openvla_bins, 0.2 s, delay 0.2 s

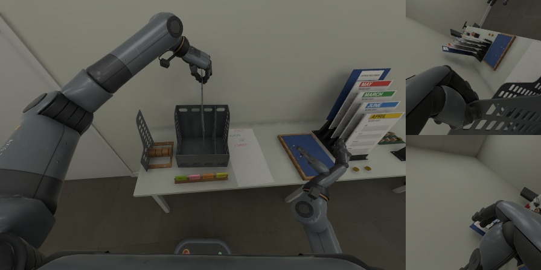R 396 40 461, -2 -84 55, 95 -19 -24, 96, tips 17 -13 122, 29 106 123, 6 107 125, -18 107 121. L -4 -235 573, 7 34 94, -100 0 8, 0, tips 17 -41 123, 24 -55 124, 6 -53 125, -13 -42 57. Base. Head 1 48. Camera 743, 0 -67 -74

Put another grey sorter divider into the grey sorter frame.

128 128 128 128 128 128 255 128 128 128 128 128 128 128 128 128 128 128 128 128 130 131 130 129 129 0 128 128 128 128 128 128 128 128 128 128 128 128 128 128 128 128 128
